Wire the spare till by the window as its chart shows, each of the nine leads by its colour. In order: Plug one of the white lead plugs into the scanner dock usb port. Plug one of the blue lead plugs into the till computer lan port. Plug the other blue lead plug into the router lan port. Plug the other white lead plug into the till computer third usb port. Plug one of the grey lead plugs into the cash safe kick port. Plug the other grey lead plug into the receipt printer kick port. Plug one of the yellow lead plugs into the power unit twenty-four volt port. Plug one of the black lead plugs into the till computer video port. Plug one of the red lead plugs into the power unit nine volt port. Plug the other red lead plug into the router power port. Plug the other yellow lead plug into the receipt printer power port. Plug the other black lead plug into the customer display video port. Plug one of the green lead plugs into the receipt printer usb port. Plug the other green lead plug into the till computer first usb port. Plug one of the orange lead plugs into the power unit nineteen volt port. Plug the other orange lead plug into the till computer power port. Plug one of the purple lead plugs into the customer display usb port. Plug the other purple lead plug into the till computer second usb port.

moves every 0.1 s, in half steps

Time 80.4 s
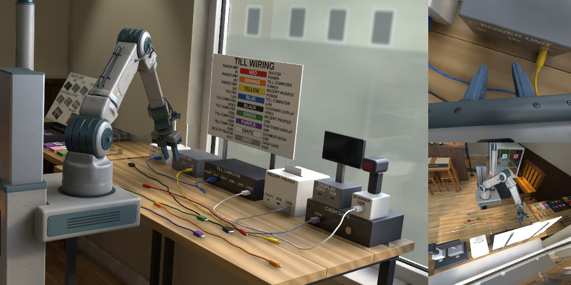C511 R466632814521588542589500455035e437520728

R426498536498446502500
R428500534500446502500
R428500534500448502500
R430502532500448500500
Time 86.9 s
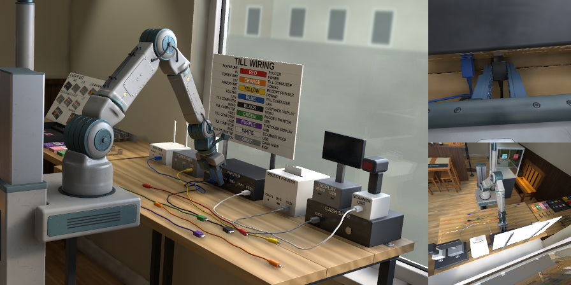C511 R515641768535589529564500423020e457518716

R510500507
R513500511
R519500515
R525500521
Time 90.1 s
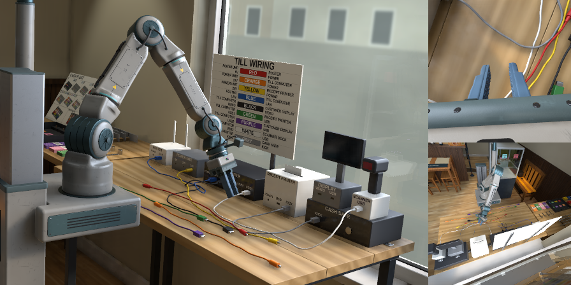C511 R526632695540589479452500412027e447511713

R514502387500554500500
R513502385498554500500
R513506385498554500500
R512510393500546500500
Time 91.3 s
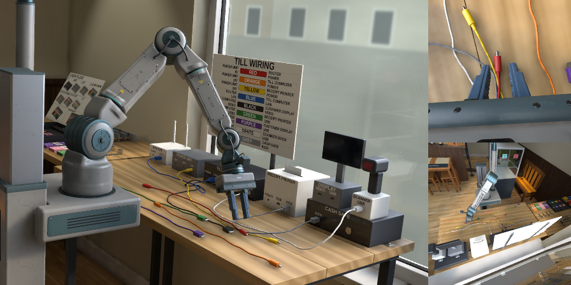C511 R530637656522589461413500451027e467518707

hold
R509506483500502500492
R518514467500504500500
R524522459
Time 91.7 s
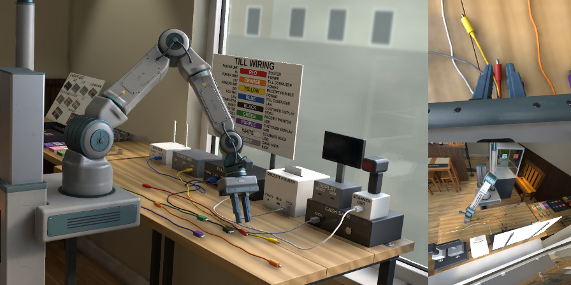C511 R533638652522589460412500452019e470520705

R524524461500502500500
R515526475500502500500
R505528490
R500524498
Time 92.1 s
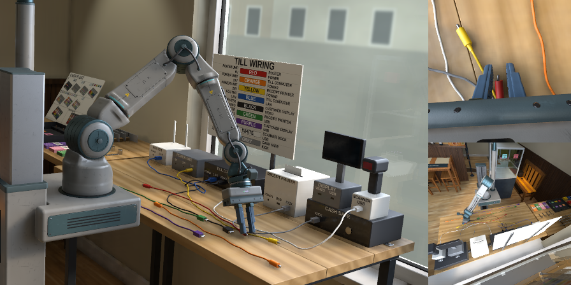C511 R536644647521589460412500453019e477524702

R500518500
R498510508
R497502516
R491500523
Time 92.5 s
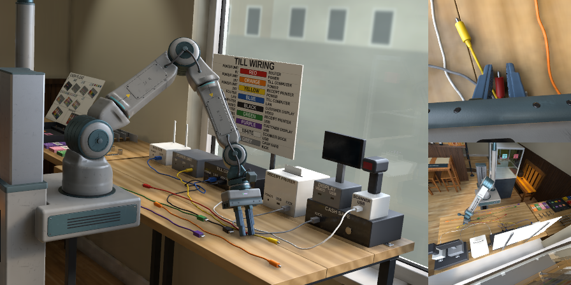C511 R535646649521589460412500453019e478526703

R487502525
R487502525
R487502523
R491502517
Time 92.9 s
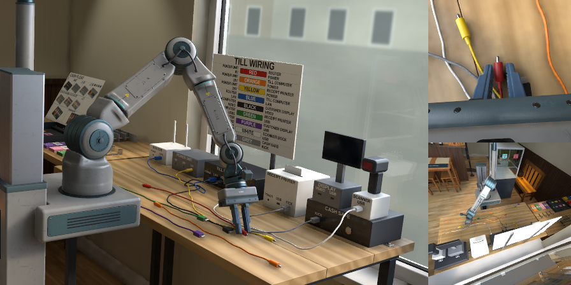C511 R533646654521589460412500453018e475526707

R496504508
hold
R500504502500500500481
hold
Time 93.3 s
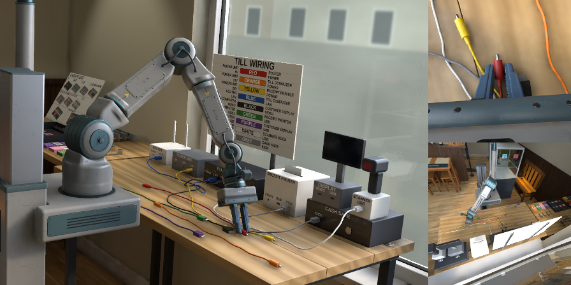C511 R532646654522589459411500454012e475526708

hold
R500504502
hold
hold
R498484508502492502500
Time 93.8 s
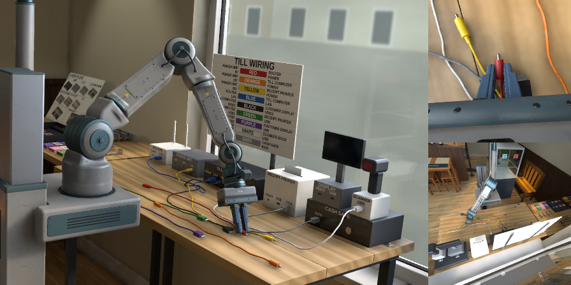C511 R532646655522589460412500453011e475526708

R495464520502484502500
R481448547500474500500
R468448578498464500500
R458466601498464500500
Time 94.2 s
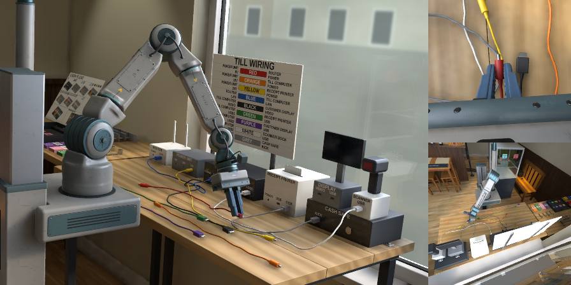C511 R527636667530589465424500435011e463516709

R454486609500468500500
R452498613500468500500
R451498615500468500500
R450498613500468500500
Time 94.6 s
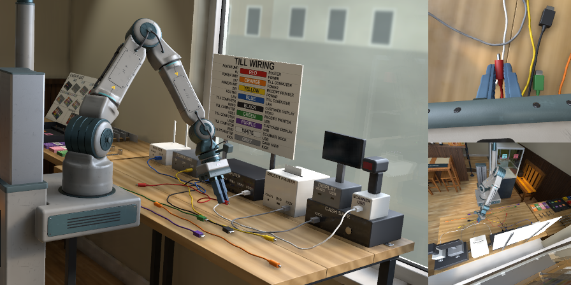C511 R516635692537589473442500419011e445513717

R450500613500468500500
R451500615500468500500
R451500615500470500500
R451498615502470500500
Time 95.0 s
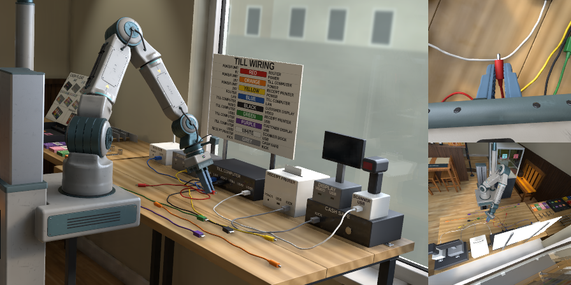C511 R505635717543589482463500407011e429514724

R451498615502468500500
R450500613500468500500e452502507
R450500613500468500500e458504506
R451498615500468500500e460506508
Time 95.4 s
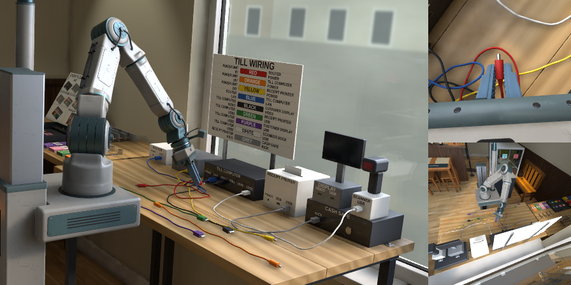C511 R494635742546589493486500401011e417514726

R449500615500468502500e463510510
R449500615502468502500e467512512
R449500615502468500500e473514512
R449498615500470500500e479514513
